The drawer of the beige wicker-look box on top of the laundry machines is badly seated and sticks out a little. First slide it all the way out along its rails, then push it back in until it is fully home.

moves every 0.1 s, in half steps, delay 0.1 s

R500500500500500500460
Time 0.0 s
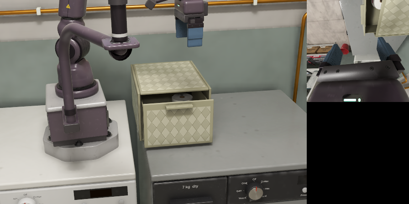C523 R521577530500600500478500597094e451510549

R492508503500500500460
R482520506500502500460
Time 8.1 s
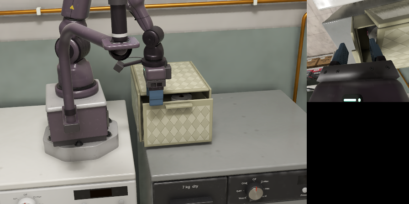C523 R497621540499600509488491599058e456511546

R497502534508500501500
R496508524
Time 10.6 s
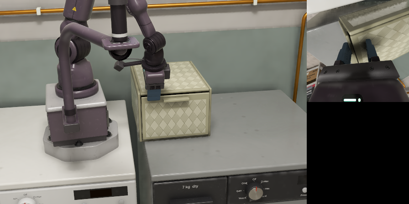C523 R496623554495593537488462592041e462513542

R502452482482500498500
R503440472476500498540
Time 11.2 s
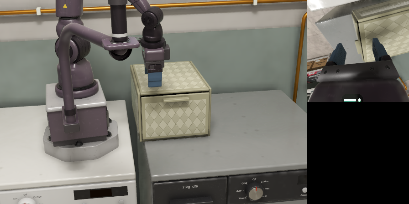C523 R497608546498599515487485598080e443509551

R502484482
R501494494498500500500
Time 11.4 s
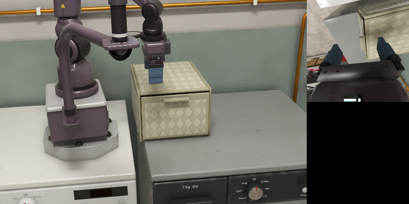C523 R497604543499600509487491599094e440509552

R500500500
hold
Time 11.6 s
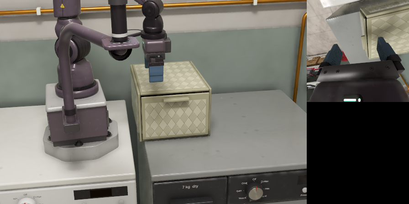C523 R497603542499600508487492599094e440509552

hold
hold
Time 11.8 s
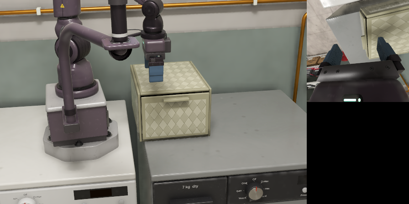C523 R497603542499600508487492599094e440509552

hold
hold
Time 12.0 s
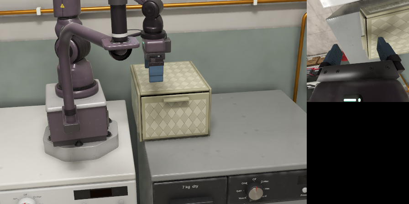C523 R497603542499600508487492599094e440509552

hold
hold
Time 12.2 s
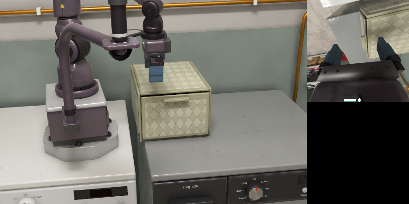C523 R497603542499600508487492599094e440509552

done
